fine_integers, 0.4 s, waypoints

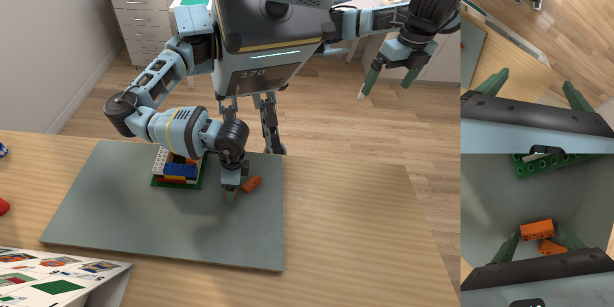R 504 -230 44, 1 0 -100, -94 34 0, 81. L 448 205 280, 0 0 -100, 0 100 0, 110. Base. Camera 889 -331 683, -61 15 -77, 24 97 0
50388,-22990,4391,-17958,25721,-36,8141,44790,20545,27962,6,-31412,6,11000,0,0,0

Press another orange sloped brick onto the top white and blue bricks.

50370,-23000,3732,-18042,25628,85,8141,44776,20510,27941,7,-31413,6,11000,-14,-19,-2
